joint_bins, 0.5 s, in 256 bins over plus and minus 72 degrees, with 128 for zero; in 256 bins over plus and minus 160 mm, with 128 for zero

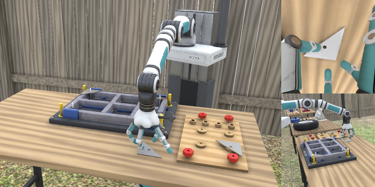R joints -18 80 36 0 64 42, 761 234 17, 0 0 -100, 92 -40 0, 60, tips 0 -38 140, 113 -37 129, 22 31 140, -23 31 139, -111 -36 131. Torso joints 796. Base. Camera 1562 786 597, -76 -55 -35, -59 80 2

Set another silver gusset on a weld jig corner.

128 129 127 128 128 128 97 128 128 128 128 128 128 128 128 128 128 128 128 128 128 128 128 128 128 128
